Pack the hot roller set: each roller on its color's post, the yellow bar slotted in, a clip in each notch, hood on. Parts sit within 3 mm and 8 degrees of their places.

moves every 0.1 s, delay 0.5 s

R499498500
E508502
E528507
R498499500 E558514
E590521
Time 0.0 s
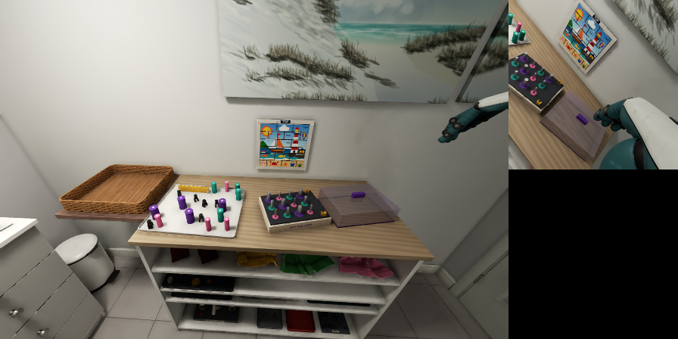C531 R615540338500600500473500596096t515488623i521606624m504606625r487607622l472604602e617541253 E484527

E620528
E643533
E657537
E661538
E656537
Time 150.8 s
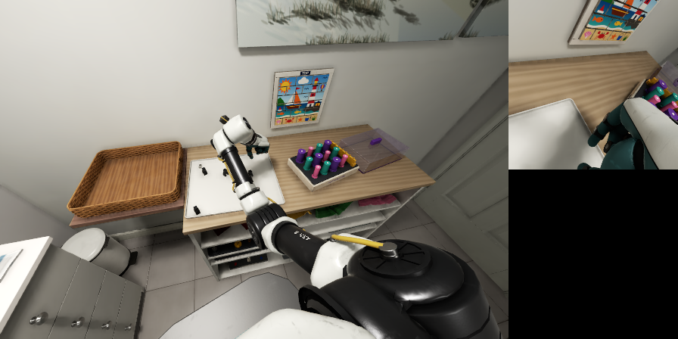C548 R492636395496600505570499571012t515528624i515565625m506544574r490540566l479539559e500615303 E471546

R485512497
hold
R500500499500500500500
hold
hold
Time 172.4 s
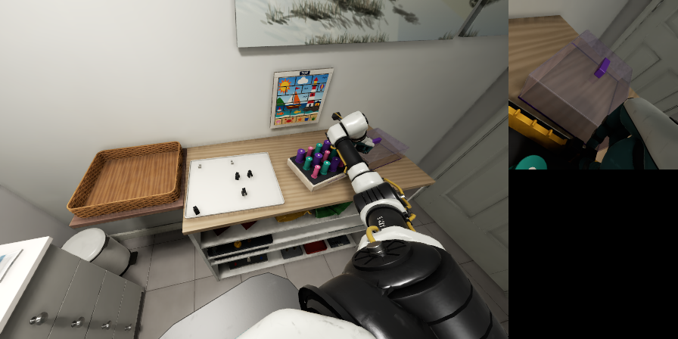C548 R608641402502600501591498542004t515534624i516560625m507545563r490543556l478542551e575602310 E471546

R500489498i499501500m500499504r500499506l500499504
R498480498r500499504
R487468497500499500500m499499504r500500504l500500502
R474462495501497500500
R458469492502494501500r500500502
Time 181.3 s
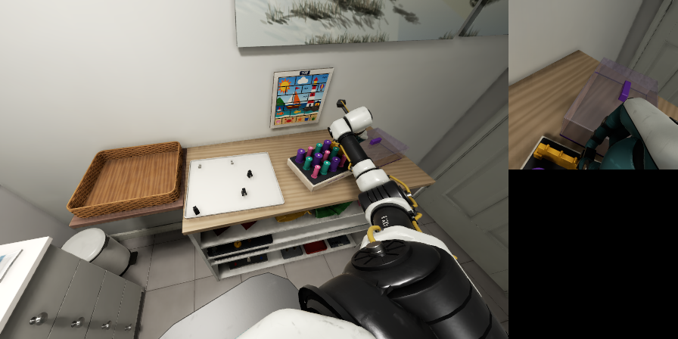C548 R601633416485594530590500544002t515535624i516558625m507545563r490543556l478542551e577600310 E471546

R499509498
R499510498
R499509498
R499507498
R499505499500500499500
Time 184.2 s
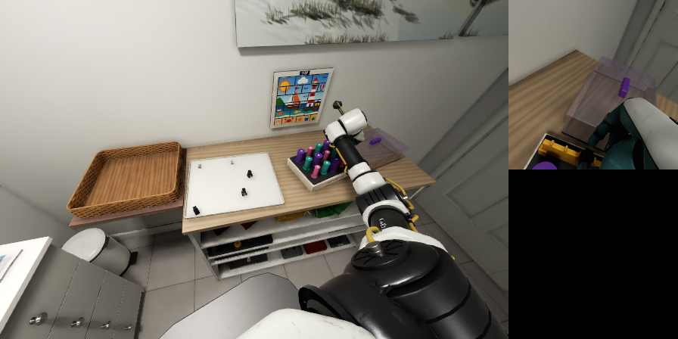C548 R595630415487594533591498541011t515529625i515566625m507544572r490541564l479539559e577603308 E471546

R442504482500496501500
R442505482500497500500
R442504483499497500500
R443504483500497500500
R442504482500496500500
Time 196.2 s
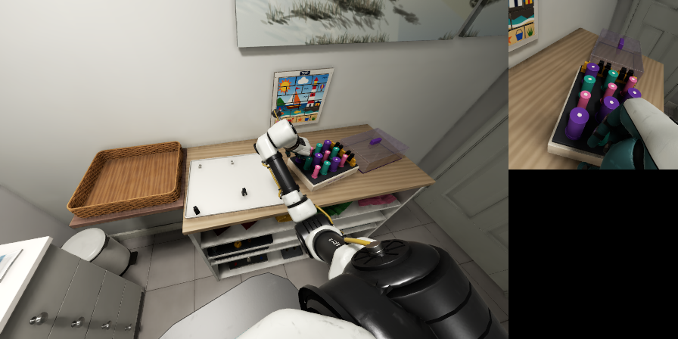C548 R538631391489594533595500530010t515529624i515565625m507544575r490540566l478539559e539626301 E471546

B484505519
hold
hold
hold
hold
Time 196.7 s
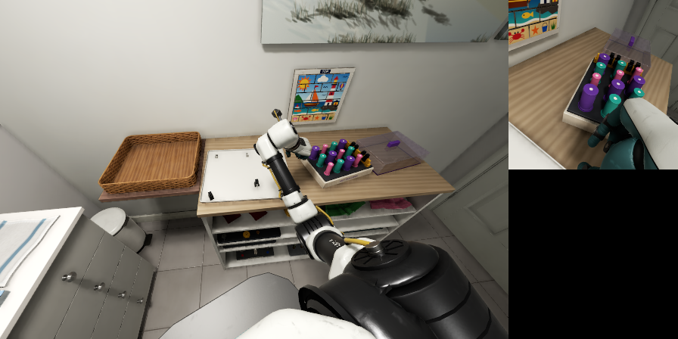C547 R538630391490594533595500530010t515529624i515565625m507544575r490540566l478539559e540626303 E471546

hold
hold
hold
hold
hold
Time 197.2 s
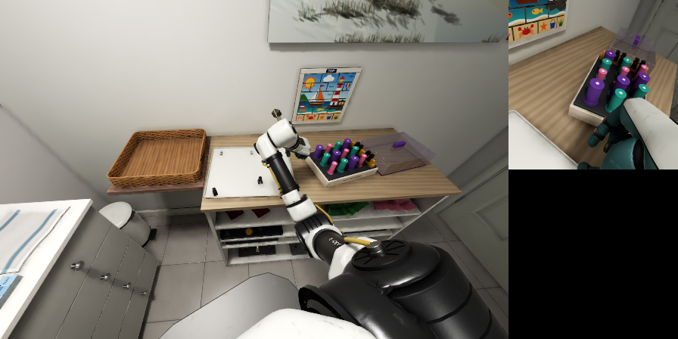C548 R538632391489594532595501530010t515529624i515565625m507544575r490540566l478539559e539626300 E471546

hold
R493500495t500499500i500501500
R485502491
R471507484500501500500
R460510480500503500500
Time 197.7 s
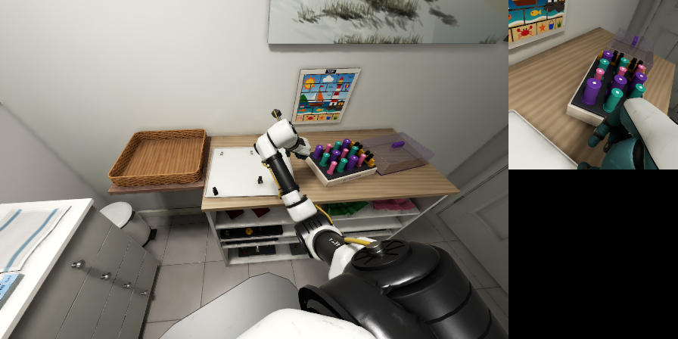C548 R538631391489594533595501530010t515529624i515565625m507544575r490540566l478539559e539626301 E471546

R453514476500503500500
R451515475500503499500
R452517475500503499500
R456516478500503500500
R467514482
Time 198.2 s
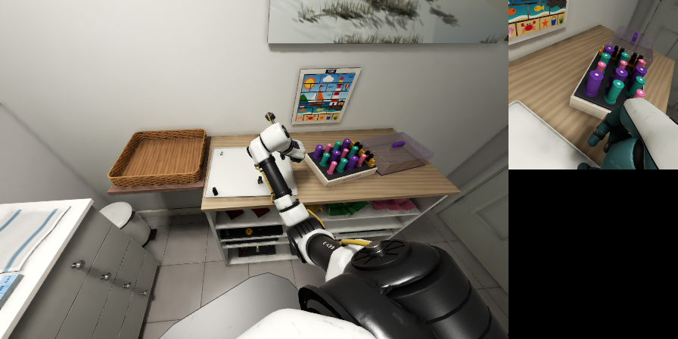C548 R528634387490594533596501528012t515528624i515566625m507544575r490540566l478539559e529629297 E471546

R480511489
R492506494
hold
hold
hold
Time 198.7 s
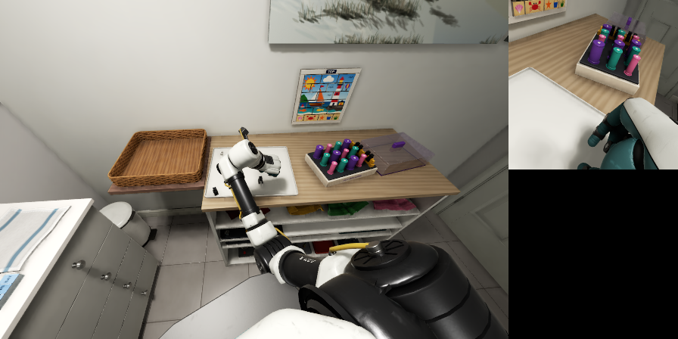C548 R507642376492594533597500524012t515528624i515566625m507544575r490540566l478539559e509631285 E471546

R500503502500501500500
R500509504500502500500
R499518507500502500500
R499523509501502500500
R499521508501502500500
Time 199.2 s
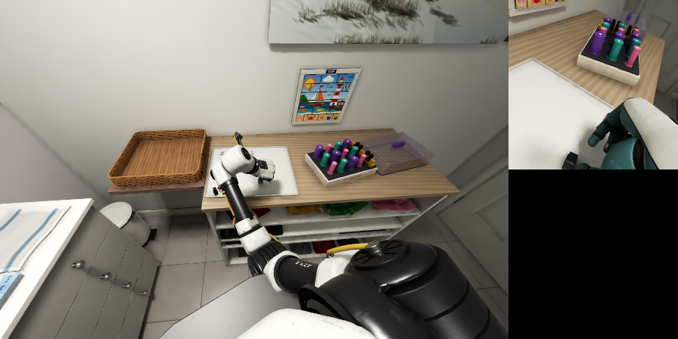C548 R505644375492594533597500524012t515528624i515566625m507544575r490540566l478539559e507631283 E471546

R499514504
R499506501
hold
hold
hold
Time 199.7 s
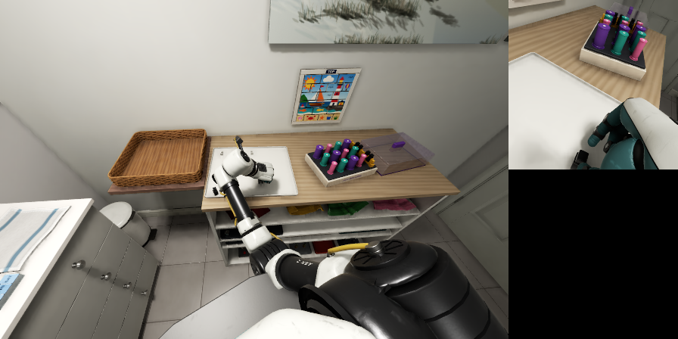C548 R505653379493594534598500521012t515528624i515566625m507544575r490540566l478539559e509631285 E471546

Rt500505500i500495500
hold
R499498499
Rt500504500i501495500
Rt500504500i501495500
Rt500504500i501495500
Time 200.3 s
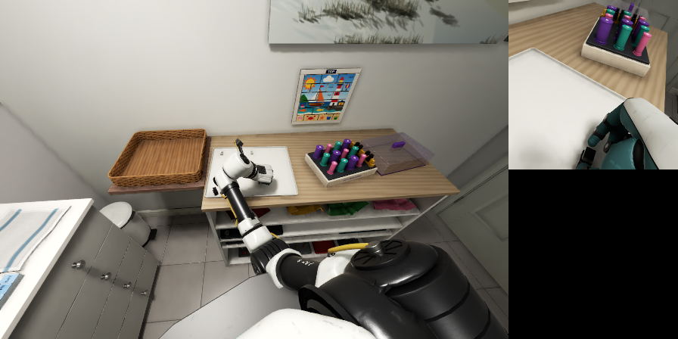C548 R504655379493594534598500520009t515530624i515564625m507544575r490540566l478539559e509631285 E471546

Rt500502499i500497499m500500499
Rt501507497i501492497m500500497r500501498l501500499
Rt501512496i502488495r500500497l501500497
Rt501513496m500500497
R500494499t501513496i502489496m500500497r500500497
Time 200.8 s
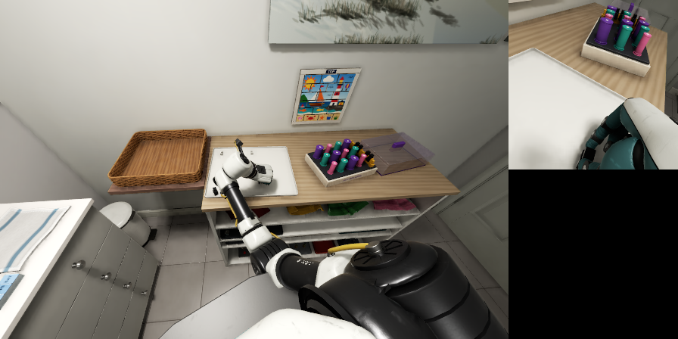C548 R504655380493594534598500520003t515534625i516559626m507544575r490540566l478539559e509631285 E471546

R500486499m500500497r500500497l501500498
R503473500m500500497l501501498
R510459501m500500497r500500497l500501498
R521454505500499500500m500500497l500500498
R535457508m500500497r499500497l500500498
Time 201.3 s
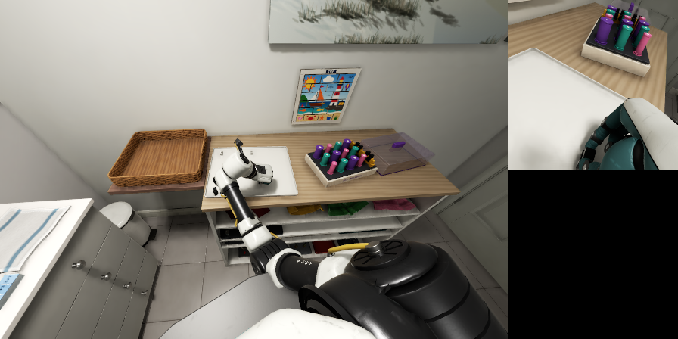C548 R504654379493594534598500520001t515535624i516558625m507544570r491540562l479539556e509631285 E471546

R546467511499498500500
R552477513m500500497r499501498l500501498
R555484513500498499500
R556488513
R557489513t502512496m500501499r500502499l500501499
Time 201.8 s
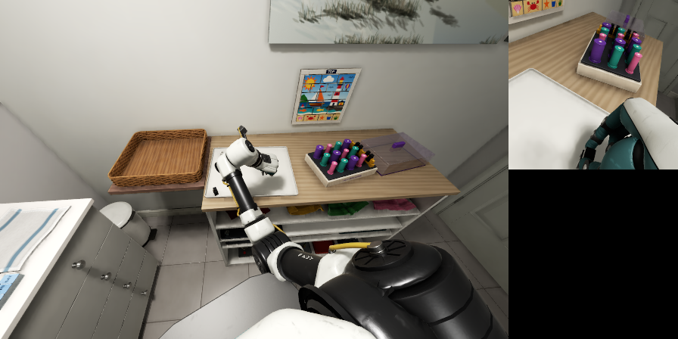C548 R512638382493594534598500521001t515535624i516558625m507544566r491540559l479540553e513629292 E471546

R556490513500499500500
R556490514500498500500
R556490514500498500500
R557489514501498500500
R557490513501498500500
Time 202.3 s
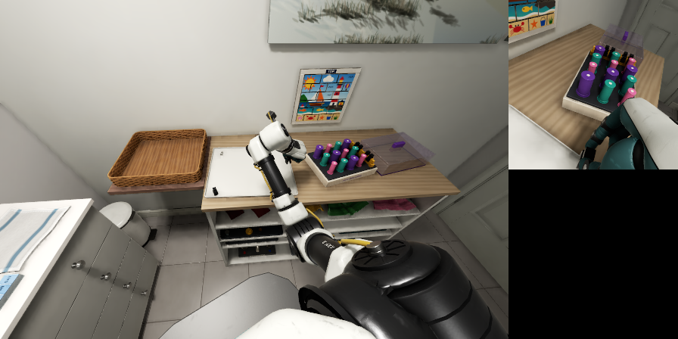C548 R542630389492594533597500524001t515535624i516558625m507545563r490542556l478541551e539626301 E471546

R556490513
R556490513500499500500
R556489514500498500500
R556489514
R557489514500498500500
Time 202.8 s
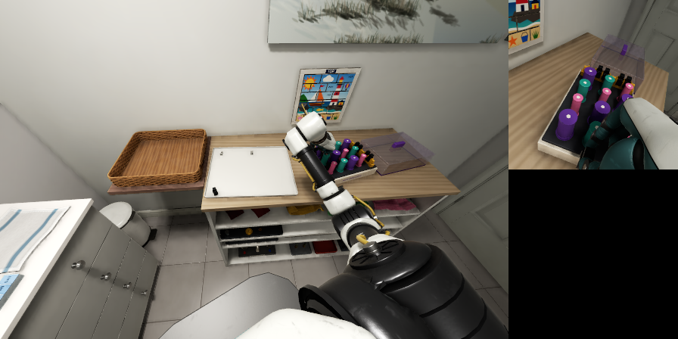C548 R567627396491594533596500527002t516535624i516558625m507545563r490542556l478542551e570614303 E471546

R556490514
R556492514501498499500
R557496514
R553507513
R545521511
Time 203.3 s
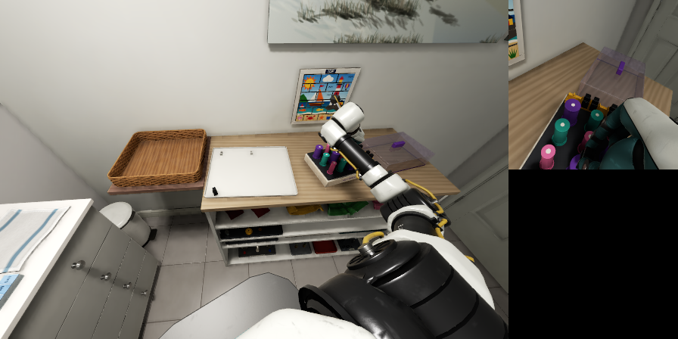C548 R595623404489594532595501530002t516535624i516558625m507545563r490542556l478542551e590595301 E471546

R529529507
R514527503500499499500
R503519500
hold
hold
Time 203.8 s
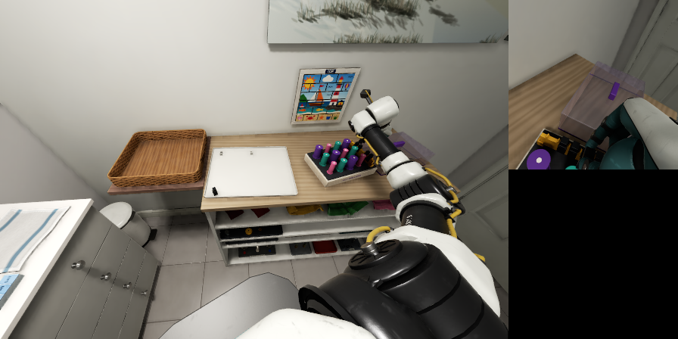C548 R622624411489594533595500531002t516535624i516558625m507545563r490542556l478542551e588591307 E471546

hold
hold
hold
hold
R498498497
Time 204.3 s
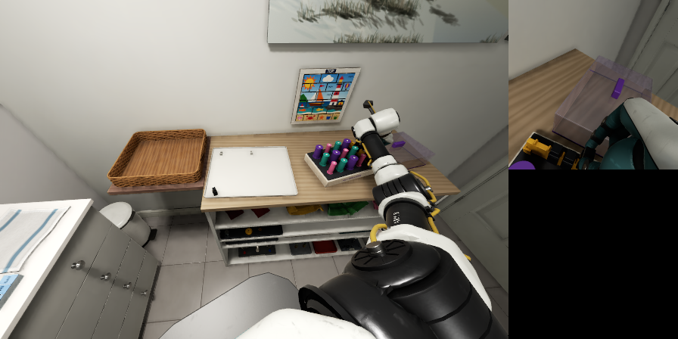C548 R626632412489594533595500532002t516535624i516558625m507545563r490542556l478542551e583593309 E471546

hold
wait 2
R500498498500502499500
R501499497500503498500
R500500497
R500501497
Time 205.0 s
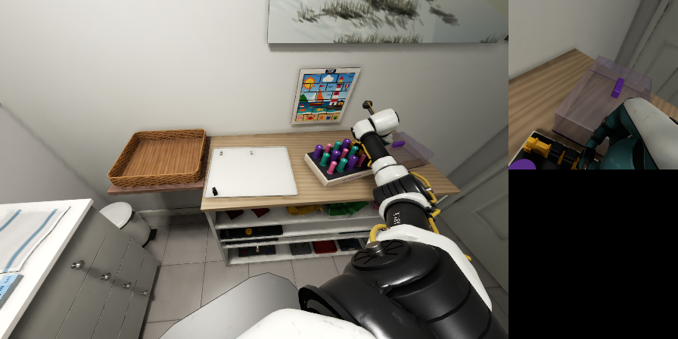C548 R625633412489594533595500532002t516535624i516558625m507545563r490542556l478542551e584594309 E471546

R499503498
R499506498
R499509498
R499511497
R499510497
R499507498
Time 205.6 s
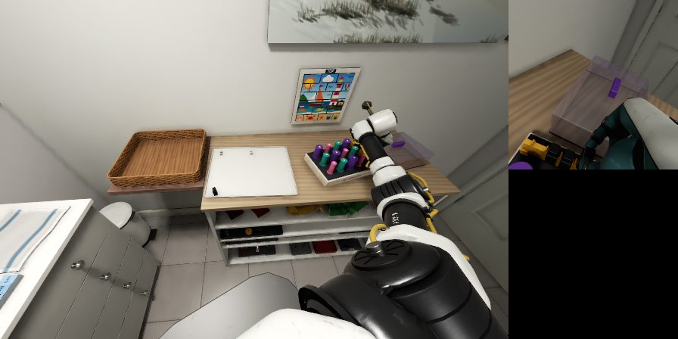C548 R626634412492594533595498530002t516535624i516558625m507545563r490542556l478542551e582595309 E471546

R499504498
R499503498
R499502498
hold
hold
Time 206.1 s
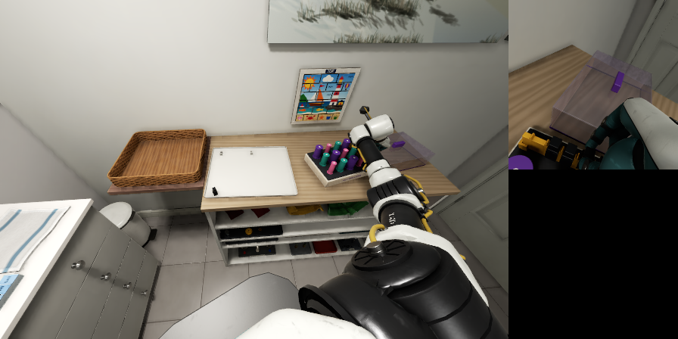C548 R626639411492594533595498530002t516535624i516558625m507545563r490542556l478542551e580596310 E471546

hold
Rt501506498i501494498
Rt500499500i500499500
Rt500498500i500502500
Rt500496500i499504500
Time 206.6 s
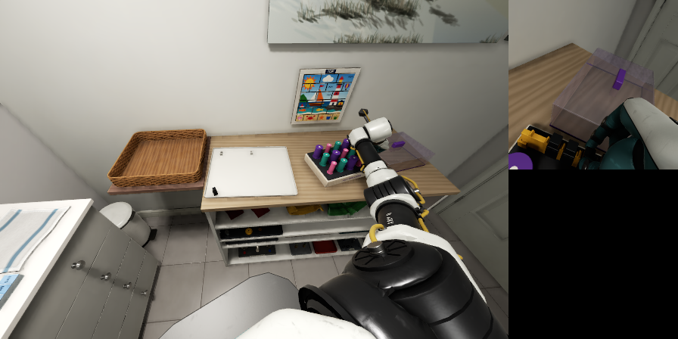C548 R626641412492594533595498530002t516535624i516558625m507545563r490542556l478542551e580597311 E471546

Rt500496500i499504500
hold
Ri500503500m500500503r500498503l500499501
Rm500499507r500498506l501498505
R499492497i500502500m500499504r500498506l500499504
R499485497t500499500m499499506r500500503l500499503
R493474497m499500505r500500502l500500502
R481465495500499500500r500500502
